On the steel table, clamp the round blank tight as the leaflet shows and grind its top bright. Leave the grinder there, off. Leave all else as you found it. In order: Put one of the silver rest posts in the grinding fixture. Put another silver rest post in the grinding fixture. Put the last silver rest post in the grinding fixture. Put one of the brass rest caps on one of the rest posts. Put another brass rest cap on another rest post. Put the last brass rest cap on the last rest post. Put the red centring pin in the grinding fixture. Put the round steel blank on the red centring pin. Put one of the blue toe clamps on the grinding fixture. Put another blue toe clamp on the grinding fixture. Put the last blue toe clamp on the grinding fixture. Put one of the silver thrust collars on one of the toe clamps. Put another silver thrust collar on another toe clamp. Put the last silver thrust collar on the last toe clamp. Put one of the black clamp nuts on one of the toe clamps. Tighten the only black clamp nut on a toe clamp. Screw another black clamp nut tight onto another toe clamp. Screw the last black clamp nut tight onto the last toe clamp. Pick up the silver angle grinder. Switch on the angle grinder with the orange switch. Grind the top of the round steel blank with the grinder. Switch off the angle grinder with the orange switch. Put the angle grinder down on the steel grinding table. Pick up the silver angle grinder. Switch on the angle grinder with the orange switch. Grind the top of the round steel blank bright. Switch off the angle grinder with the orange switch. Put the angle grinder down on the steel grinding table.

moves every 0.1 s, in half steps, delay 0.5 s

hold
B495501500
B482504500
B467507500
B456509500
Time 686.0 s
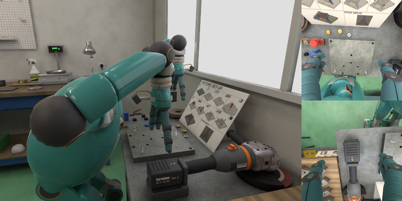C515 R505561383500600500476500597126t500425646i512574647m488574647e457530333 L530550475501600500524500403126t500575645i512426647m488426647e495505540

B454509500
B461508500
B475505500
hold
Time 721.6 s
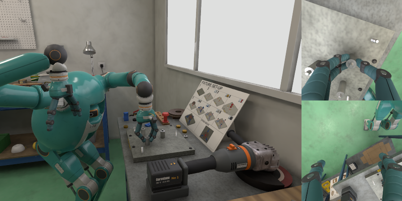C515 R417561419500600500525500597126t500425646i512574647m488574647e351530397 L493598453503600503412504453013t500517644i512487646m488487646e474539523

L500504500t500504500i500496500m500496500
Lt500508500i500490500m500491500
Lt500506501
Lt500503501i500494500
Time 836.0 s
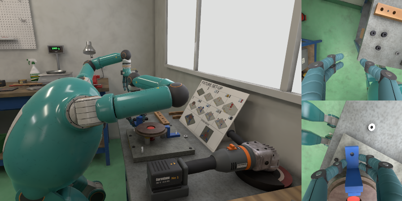C515 R476593487499600499572501570024t500481645i512522646m488522646e523541429 L454566582500600500540500408039t500529646i512473647m488472647e385528599

R502506496
R501512499500500497500i500481493
R500518500
R500520500
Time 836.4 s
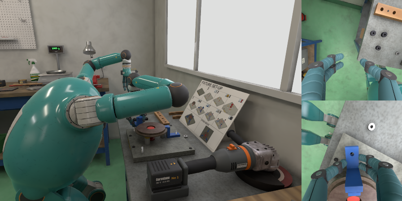C515 R476594487500600499572501570024t500481645i512522646m488522646e523541429 L454566582500600500540500408039t500529646i512473647m488472647e385528599

R500524500
R499526501
R499524501
R500516500
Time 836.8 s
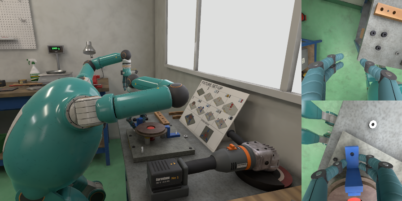C515 R477596486502600499572499570024t500481645i512522646m488522646e523542429 L454566582500600500540500408039t500529646i512473647m488472647e385528599

R499508499
hold
hold
R500510500t500512496i500490497m500490497
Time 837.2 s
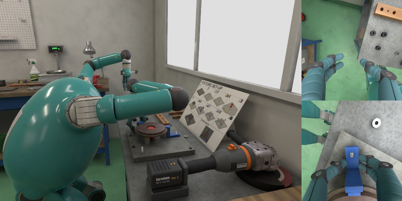C515 R476602486502600499572499570024t500481645i512522646m488522646e523546430 L454566582500600500540500408039t500529646i512473647m488472647e385528599

Rt500500501i500499500m500499500
Rt500498500i500501500m500501500
Rt500497500i500503500m500502500
Rt500496500i500504500m500503500
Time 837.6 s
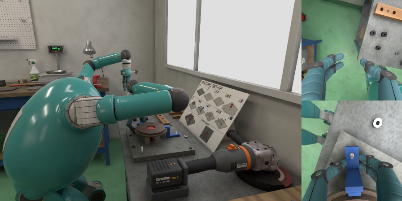C515 R476602486502600499572499570024t500481644i512522646m488522646e523546430 L454566582500600500540500408039t500529646i512473647m488472647e385528599

hold
Rt500496501i500504501m500504500
Rt500495501i500504501
R501502499m500504500
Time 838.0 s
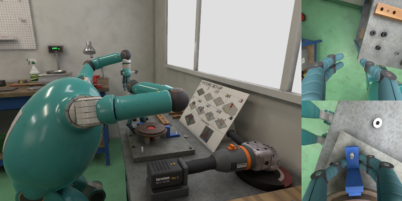C515 R476602486502600499572499570026t500480644i512523646m488524646e523547430 L454566582500600500540500408039t500529646i512473647m488472647e385528599

R500494497t500494502i500505502
R496476501m500500501
R489454505i500500501m500498500
R469446510i500498499m500498500
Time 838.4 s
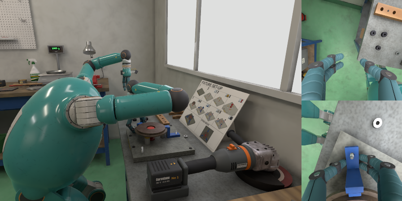C515 R476602486502600499572499570029t500479643i512525645m488526646e523547430 L454566582500600500540500408039t500529646i512473647m488472647e385528599

R440450515t500499500i500498499m500499500e483454552
R421464509
R414480493t500499500
R433498473501500501500
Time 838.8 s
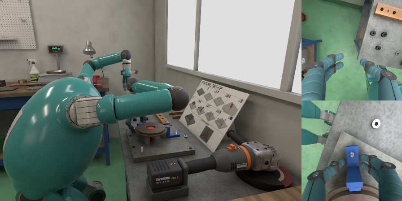C515 R476599487502600499572499570038t500474645i512529647m488528646e523545430 L454566582500600500540500408039t500529646i512473647m488472647e385528599

R470514457
R498522455
R512520466
R513512482
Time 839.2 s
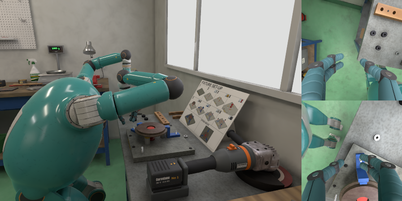C515 R462590488503600499572499570037t500473645i512527646m488527646e519536440 L454566582500600500540500408039t500529646i512473647m488472647e385528599

R507506493
hold
hold
hold
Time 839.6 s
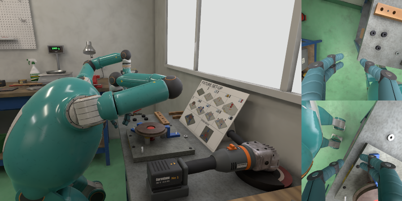C515 R457592480502600500572499570037t500472645i512527646m488527646e519536442 L454566582500600500540500408039t500529646i512473647m488472647e385528599

B500501498
B499505493
B498510485
B497515477
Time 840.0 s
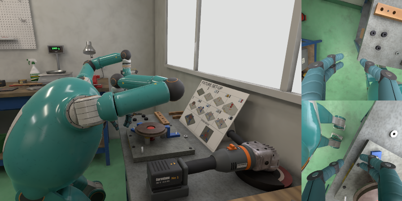C515 R458593478502600499572499570037t500472645i512527646m488527646e520538439 L454566582500600500540500408039t500529646i512473647m488472647e385528599

B496519469
B496523463
B496527457
B495530452
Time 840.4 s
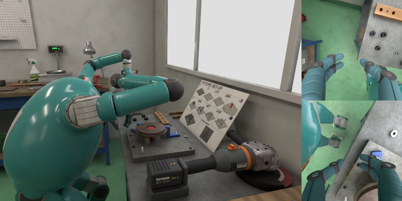C515 R457593478502600499573499568037t500472645i512527646m488527646e518538438 L456566582500600500538500407039t500529646i512473647m488472647e387528601

B495533447
B494535444
B494536442
B494537441
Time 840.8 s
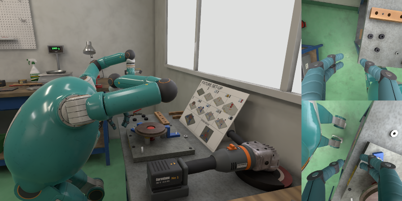C515 R454593480502600499579499561037t500472645i512527646m488527646e513538435 L462566583500600500529500404039t500529646i512473647m488472647e394528608

B495537441
B495536442
B495535444
R500500500 B495533447
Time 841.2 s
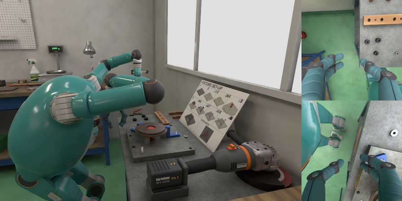C515 R448593484502600499589499545037t500472645i512527646m488527646e496538428 L476566584500600500511500401039t500529646i512473647m488472647e415528622

B495530451
B495527456
B496523462
B496519469
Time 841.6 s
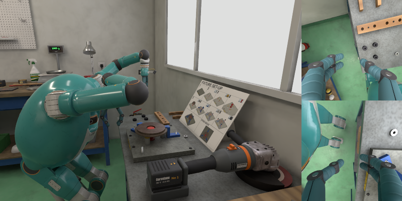C515 R444593489501600499596499529037t500472645i512527646m488527646e481538425 L489566583500600500493500400039t500529646i512473647m488472647e435528630

B497514477
B498510484
B499505492
hold
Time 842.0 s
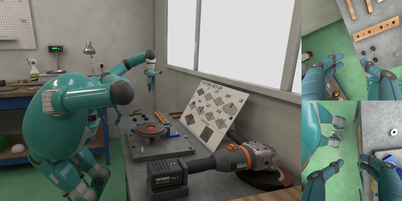C515 R441593493501600498599499517037t500472645i512527646m488527646e471538425 L497566580500600500480500402039t500529646i512473647m488472647e448528633

hold
R500496489500514500500
R503490477500530500500
R508482459501554499500
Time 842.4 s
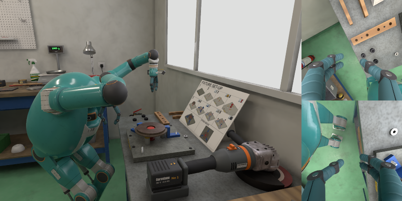C515 R440593495501600498599499510037t500472645i512527646m488527646e464538425 L501566578500600500474499403039t500529646i512473647m488472647e458528635

R510476441501576499500
R512474431503588500500e439470415
R513472427501592501500e427468412 L503500500500498500500
R512470425500592500500e423474422 L514506500500486500500
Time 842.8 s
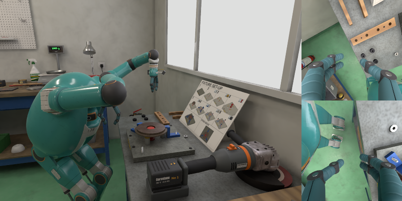C515 R440593493501600498600499503037t500472645i512527646m488527646e464538424 L501566578500600500474500403039t500529646i512473647m488472647e458528635

R510472427500594500500e418478429 L531514501499470501500
R512472428500594500500e414480433 L561522500499446501500
R513472427500592500500e412484443 L585532499497422500500
R513472427500592500500e411486450 L598538501497408500500
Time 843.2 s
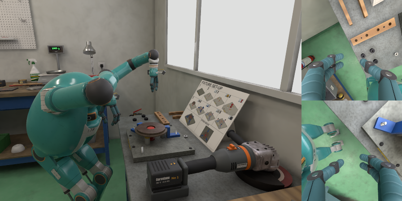C515 R442588480500600499585499447037t500472645i512527646m488527646e454533409 L501566578500600499474499403039t500529646i512473647m488472647e457527635

R513472427500594500500 L603540501496404498500
R510472427500594500500 L605540500497402497500
R510472427499592499500 L605540500497402497500
R512472428499592499500 L605540500496402496500
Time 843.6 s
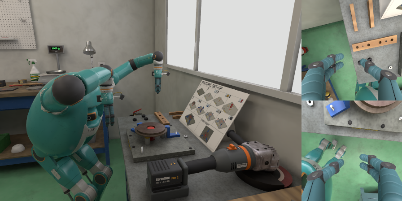C515 R445581462499600500521500402037t500472645i512527646m488527646e431527389 L514571578499600498514498401039t500529646i512473647m488472647e463528631

R512472428500592500500 L605542500497402494500e552510448
R512472428500594500500 L605540500499402496500e555510436
R512472425497594500500 L603536498500404494500e556514428
R512472425497592500500 L596538500500410494500
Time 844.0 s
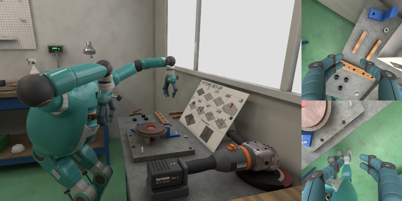C515 R448575446499600500452500412037t500472645i512527646m488527646e413526381 L536579579502600496576496436039t500529646i512473647m488472647e474529623

R512472428500592500500 L585532499500420494500
R510472430500594500500 L561522500502440496500
R512474428499594499500 L540510498502462496500
R510474430497590500500 L518506499500482497500
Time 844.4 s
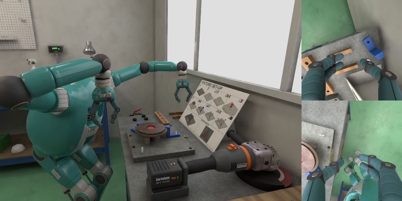C515 R451568430499600501406500465037t500472645i512527646m488527646e400526379 L559588579507600498600493503039t500529646i512473647m488472647e487532609

R509474437499584501500 L506504500
R508482454500562500500
R505490470499540499500 L501500499
R502494484497520500500
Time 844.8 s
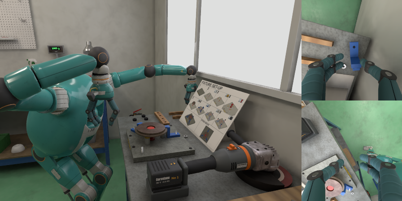C515 R453563416500600501403499526037t500472645i512527646m488527646e394527378 L572593579509600502589491545039t500529646i512473647m488472647e494536597

L500500500
hold
hold
L503506503
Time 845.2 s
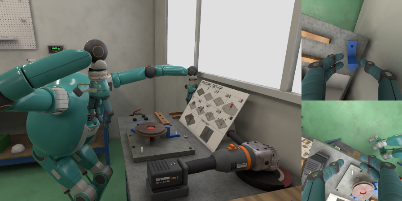C515 R456558404500600501431499572037t500472645i512527646m488527646e392528378 L574594579510599502586490549039t500529646i512473647m488472647e495537594

L504514504
L504530504
L504546504
L503554503
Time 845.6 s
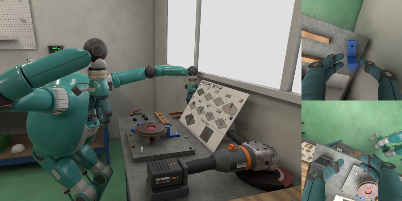C515 R456558403500600500435500576037t500472645i512527646m488527646e392528378 L574594579510599502586490549039t500529646i512473647m488472647e495537594

L500552500
L499538499
L496522498499500501500
L490510495498500504500
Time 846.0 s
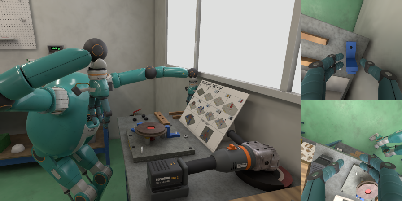C515 R456558403500600500435500576037t500472645i512527646m488527646e392528378 L574598580510599502586490549039t500529646i512473647m488472647e496539594

L486508491498500510500
L486506491498500510500i500496501
L487506493498500507500i500495501
Li500495501
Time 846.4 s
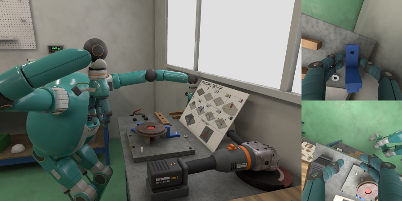C515 R456558403500600500435500576037t500472645i512527646m488527646e392528378 L574608580510599502587490549039t500529646i512473646m488472647e496544594

L494504497t500498499i500495501
Lt500499499i500501501m500503500
Lt500499500i500503501m500504501
Lm500504500
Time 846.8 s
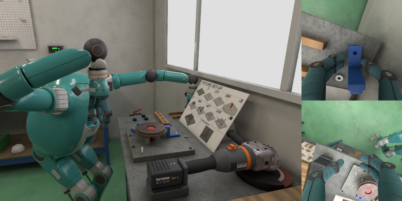C515 R456558403500600500435500576037t500472645i512527646m488527646e392528378 L572608579504600501587496549038t500530646i512475646m488474646e497545593

Lt500499500i500504500m500505500
Lt500499500i500505500m500505500
Lm500505500
Li500504500m500505500
